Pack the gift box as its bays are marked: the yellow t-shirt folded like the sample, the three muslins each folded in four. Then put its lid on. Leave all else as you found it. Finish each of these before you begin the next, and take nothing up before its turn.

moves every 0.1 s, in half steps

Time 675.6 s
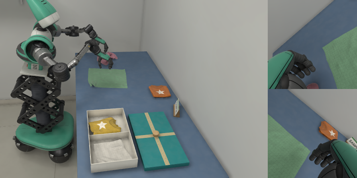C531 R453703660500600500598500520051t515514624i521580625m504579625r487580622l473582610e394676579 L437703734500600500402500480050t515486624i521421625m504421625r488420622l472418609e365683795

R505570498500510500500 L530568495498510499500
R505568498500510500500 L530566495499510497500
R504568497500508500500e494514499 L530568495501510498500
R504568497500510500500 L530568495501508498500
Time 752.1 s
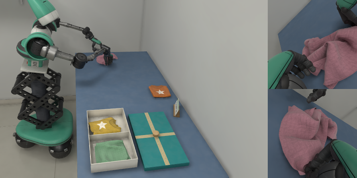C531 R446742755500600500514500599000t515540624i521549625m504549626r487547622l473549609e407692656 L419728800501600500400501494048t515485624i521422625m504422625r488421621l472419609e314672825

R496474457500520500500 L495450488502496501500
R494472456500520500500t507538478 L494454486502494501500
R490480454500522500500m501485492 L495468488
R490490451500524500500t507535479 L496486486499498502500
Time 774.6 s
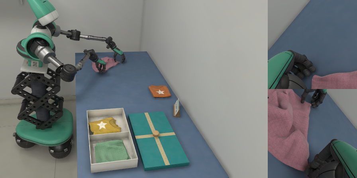C531 R437736707499600501575500566000t512545622i521545624m503552628r487547622l473549609e397692608 L474741773500600500401500516046t515484624i521422626m504424625r487424621l472421609e368692795

Lt500496500i500505500m500505500r500505500l500504500
Lt500496500i500505500m500505500r500505500l501505500
Lt500496500i500505500m500505500r500504500l501505500
Lt500496500i500506500m500505500r500504500l500505500
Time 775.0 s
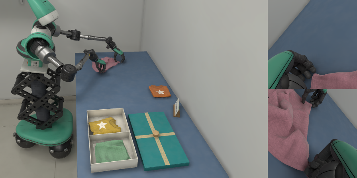C531 R437736707499600501575500566000t512545622i521545624m503552628r487547622l473549609e397692608 L474741773500600500401500516039t515481624i521424626m504429625r487429621l472426609e368692795

Lt500495500i500506500m500505500r500504500l500504500
Lt500495500i500507500m500505500r500504500l500505500
Lt500495500i500507499m500505500r500504500l500505500
Lt500495500i500508499m500505500r500504500l500505500
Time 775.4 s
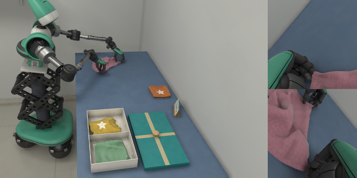C531 R437736707499600501575500566000t512545622i521545624m503552628r487547622l473549609e397692608 L474741773501600500401501516030t515476624i521426626m504435625r487434621l472432609e368692795

Lt500495500i500508499m500505500r500504500l500505500
Lt500495500m500505500r500504500l500506500
Lt500495500i500504500m500505500r500504500l500506500
Lt500494500i500504500m500505500r500504500l500506500
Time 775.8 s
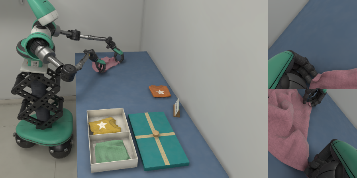C531 R437736707499600501575500566000t512545622i521545624m503552628r487547622l473549609e397692608 L474741773500600500401499516019t515473625i521435625m504442625r487438621l472438609e368691794

Lt500494500i500504500m500505500r500504500l500506500
L499510502t501494500i500504500m500505500r500504500l500506500
Lt501493499i500504500m500505500r500505500l500506500
Lt501492499i500504500m500505500r500505500l501506500
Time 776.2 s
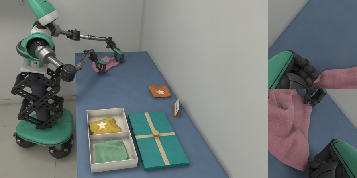C531 R437736707499600501575500566000t512545622i521545624m503552628r487547622l473549609e397692608 L474741773499600501401499516010t514468625i521440625m504448625r487443621l472446610e368691795

Li500505500m500505499r500505500
Lt500494500i500505500m500504500r500505500
L499512502t500495500i500505500r500505500
Lt500497500i500506500r500504500
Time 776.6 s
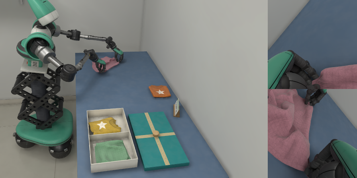C531 R437736707499600501575500566000t512545622i521545624m503552628r487547622l473549609e397692608 L474741773500600500401500516001t515464625i521444626m504452626r487450622l473451610e368691795

Lt500499499i500507499
Li500508498
L497512501t501488497i499506498m501503498
Lt503472490i498513494m501507496
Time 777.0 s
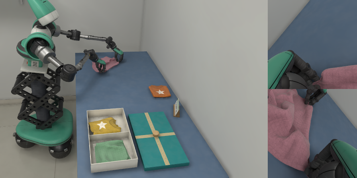C531 R437736707499600501575500566000t512545622i521545624m503552628r487547622l473549609e397692608 L474741773500600500401500516000t515465625i522448626m504452626r487453622l473451610e368691794

Lt505459480i497520490m501511494
Lt506456475i498523488m501513492
hold
Lt506457475
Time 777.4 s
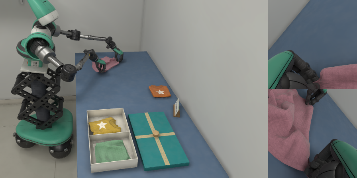C531 R437736707499600501575500566000t512545622i521545624m503552628r487547622l473549609e397692608 L474741773500600500401500516000t515462625i521449625m505450626r487453622l473451610e368691795

hold
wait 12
R520480497499494497500 L494486499500496500500
R539460491500488496500 L490458497499494497500
R551446489501484494500 L490434497500492496500
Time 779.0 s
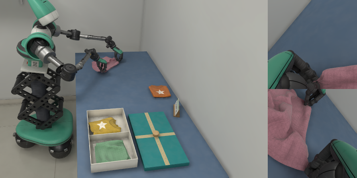C531 R441733706501600500573499569000t512545622i521545624m503552628r487547622l473549609e398690608 L473737773501600500401501514000t515462625i520448626m505451626r487453622l473451610e367691796

R548448487501484494500 L489428494500494496500
R548448487501484494500 L488428493501494494500
R550448488501484494500 L489432494501494494500
R546446490500486491500 L493436496501494494500
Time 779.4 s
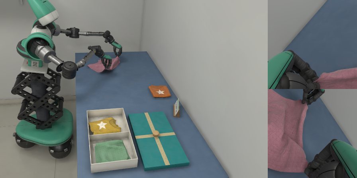C531 R449723704504600501565496576000t512545622i521545624m503552628r487547622l473549609e400686607 L471725772504600501401504510000t516462625i520448626m505451626r487453622l473451610e365688800

R543444491499488488500 L498438495502494492500
R541442490499490488500 L501442494501494489500
R541440490500490487500 L502442496502494488500e497480510
R541440490502490488500 L502442496502496488500
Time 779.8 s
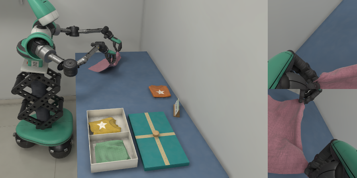C531 R459712702512599502558492581000t512545622i521545624m503552628r487547622l473549609e401682608 L471713771511599502401510505000t516462625i520448626m505451626r487453622l473451610e364684802

R540442492502488488500 L501442494502496488500
R540442492500488487500 L501444494502496488500
R543442491500488487500 L501442494502494488500
R543440491500490487500 L502442496501494489500
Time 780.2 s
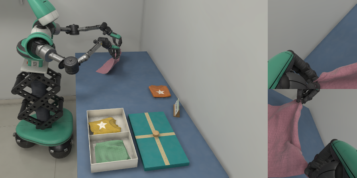C531 R469699701522598504549486586000t512545622i521545624m503552628r487547622l473549609e403678610 L472699770521598504402520502000t516462625i520448626m505451626r487453622l473451610e364681803

R541442490502490488500e510476510 L500444496501496489500
R539442491502490488500 L500442496502496488500
R541442490500490487500 L502444496502496488500
R542444497499490486500 L512444499503496486500
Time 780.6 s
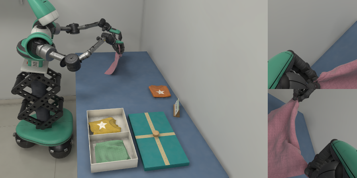C531 R478687699530595507542481589000t512545622i521545624m503552628r487547622l473549609e405673612 L472688769528596506404528499000t516462625i520448626m505451626r487453622l473451610e365679804

R541446504500490484500 L520446501502496483500
R542448506499490481500 L525450504502496483500e509482496
R542450506499490481500 L527450505502498483500
R540448505499490481500 L527448505502498483500
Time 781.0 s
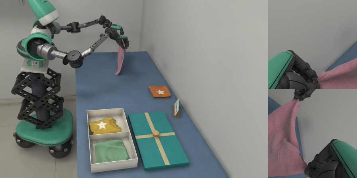C531 R486678700539592508534478592000t512548621i521545624m502553628r487547622l473549609e408670618 L477679770537592508407538498000t516462625i520448626m505451626r487453622l473451610e367675803

R540450505498490483500t508530481m503482490 L525448504502498483500
R542448506498490483500 L525448504502496483500
R542450506500490482500 L525450504502496483500
R542450506500492482500 L525450504502496483500
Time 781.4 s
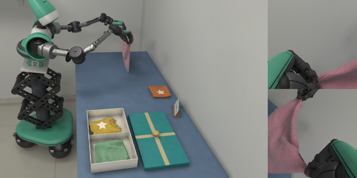C531 R495667701548587510524476594000t512548621i521545624m503553628r487547622l473549609e411665625 L482668771547587510412548496000t516462625i520448626m505451626r487453622l473451610e369673800

R541450504499492481500 L526450507502498483500
R540448505498490483500 L527448505502498483500
R537452506498490483500 L523452503504498484500
R525468504499494488500 L514468503503498490500
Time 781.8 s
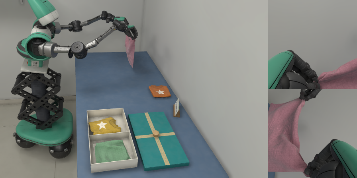C531 R505656702559580514513474596000t512548621i521545624m503553628r487547622l473549609e412659633 L489656772558580513419559496000t516462625i520448626m505451626r487453622l473451610e372670797

L506488501500498496500
hold
hold
hold
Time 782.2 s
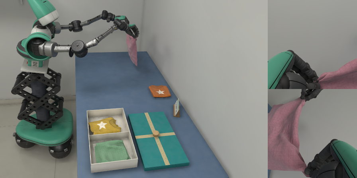C531 R506654703560578514512474596000t512549621i521545624m503553629r487547622l473549609e412658635 L490655772559579514420560495000t516462625i520448626m505451626r487453622l473451610e372670797

hold
hold
hold
hold
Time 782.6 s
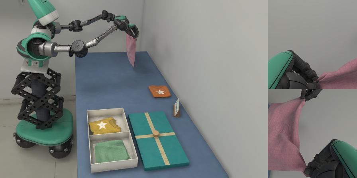C531 R506654703560578514512474596000t512549621i521545624m503553629r487547622l473549609e412658635 L490655772559579514420560495000t516462625i520448626m505451626r487453622l473451610e372670797

hold
hold
hold
hold
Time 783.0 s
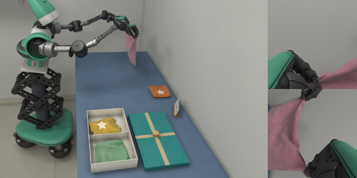C531 R506654703560578514512474596000t512549621i521545624m503553629r487547622l473549609e412658635 L490655772559579514420560495000t516462625i520448626m505451626r487453622l473451610e372670797

hold
hold
hold
hold
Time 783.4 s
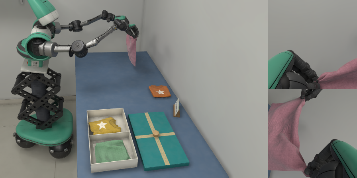C531 R506654703560578514512474596000t512549621i521545624m503553629r487547622l473549609e412658635 L490655772559579514420560495000t516462625i520448626m505451626r487453622l473451610e372670797

hold
hold
hold
R507502499501500498500 L505502503502500496500
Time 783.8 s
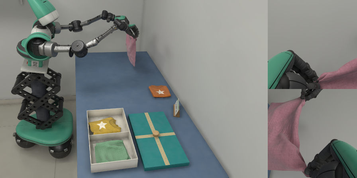C531 R506654703560578514512474596000t512549621i521545624m503553629r487547622l473549609e412658635 L490655772559579514420560495000t516462625i520448626m505451626r487453622l473451610e372670797

R515508497500500496500 L511504508503500495500
R520512497501500494500 L517506511502500492500
R520510497501500494500 L518506512502502492500
R520508497501500494500 L518506509502502492500
